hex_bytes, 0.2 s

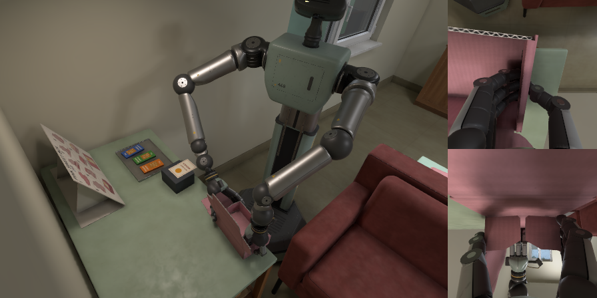R 85 1006 753, 48 56 -68, 79 6 61, 126, tips 0 -74 146, 23 66 149, 0 72 147, -23 71 147. L 190 1018 580, 2 100 0, 58 -1 -81, 4, tips 0 11 143, 23 -10 144, 0 -10 145, -23 -11 145. Base. Camera 1824, 4 65 75, 100 -7 0

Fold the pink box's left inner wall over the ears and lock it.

7FF8057FA8008008001958008008008008008008008008008008008008017FC85A7A27F1817FFF800800800800800800800800800800800800800800800
